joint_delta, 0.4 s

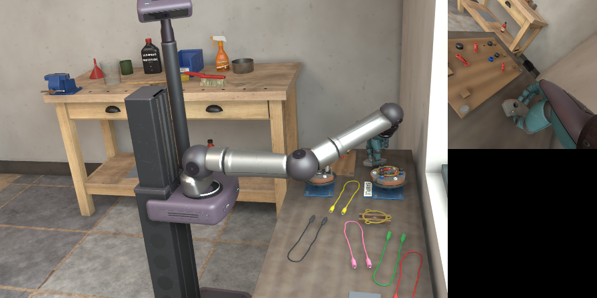R joints 5 87 108 46 -67 89 -64, 618 292 32, 0 -1 -100, -33 95 -1, 28, tips 15 26 124, 23 69 125, 6 69 125, -10 40 60, -21 39 54. Torso joints 571. Base. Camera 662 -1427 829, -31 87 -39, 95 29 -10

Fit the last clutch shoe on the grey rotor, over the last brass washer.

R641446524731470412828485t501518495i499491498m500490497r499502496l500501499 B500500500
